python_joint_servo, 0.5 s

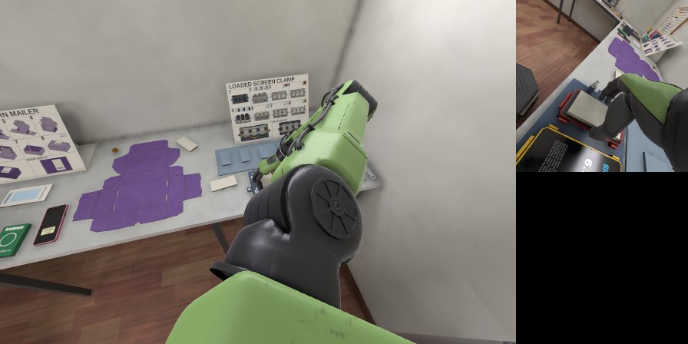R joints -61 79 74 36 50, 219 -534 46, 1 1 -100, 83 56 1, 63, tips 15 8 124, 24 85 125, 6 86 125, -10 40 66. Torso joints 795. Base. Head -68 53. Camera 78 -70 742, 23 -56 -79, -93 -37 0
arm.servo_j([-1.070, 1.383, 1.296, 0.634, 0.881])
arm.gripper.move(0.063)
arm.move_thumb(0.015, 0.008, 0.124)
arm.move_index(0.024, 0.085, 0.125)
arm.move_middle(0.006, 0.086, 0.125)
arm.move_ring(-0.010, 0.040, 0.066)
torso.move(0.795)
base.move(0.000, 0.000, 0.000)
head.move(-1.191, 0.918)

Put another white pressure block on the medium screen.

arm.move_index(0.024, 0.086, 0.125)
torso.move(0.822)
head.move(-1.188, 0.918)
